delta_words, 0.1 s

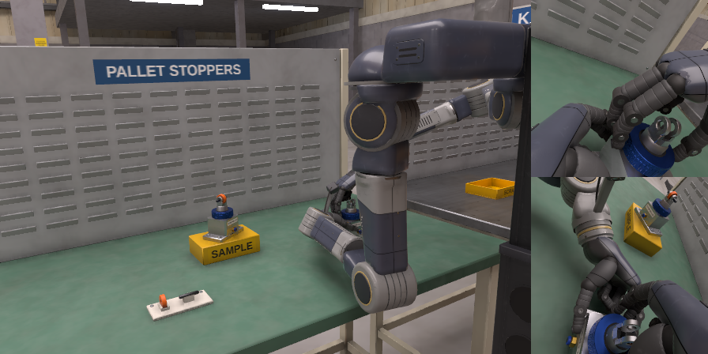R 242 380 1184, 1 100 0, -98 1 -21, 65, tips 16 7 125, 24 87 125, 6 86 126, -10 41 66, -21 39 60. L 225 418 1174, 79 42 44, 49 0 -87, 58, tips 15 -10 124, 24 -83 125, 6 -84 126, -10 -43 56, -22 -42 51. Base. Camera 455, -1 22 98, 100 4 0

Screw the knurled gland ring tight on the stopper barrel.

R right 1 ccw 19 open 1t500500500i500500500m500500500r500500499l500500500 L right 1 tipaway 0 close 15t503468494i498519497m500517497r500500500l500500500 B500500500
